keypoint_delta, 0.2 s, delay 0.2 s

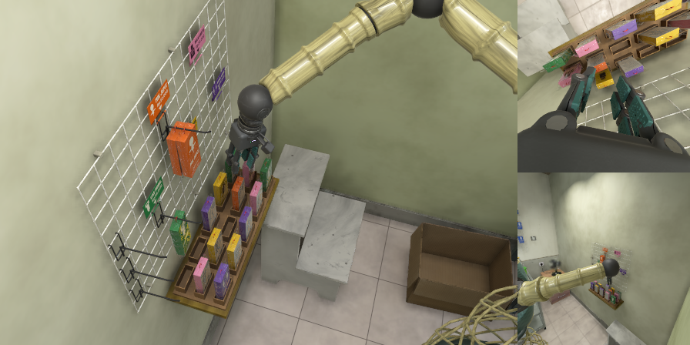R -53 1045 879, -19 98 2, -84 -15 -52, 38. Base. Camera 1301, 0 78 63, 100 0 0

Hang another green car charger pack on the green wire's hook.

R496544583500502475485493543
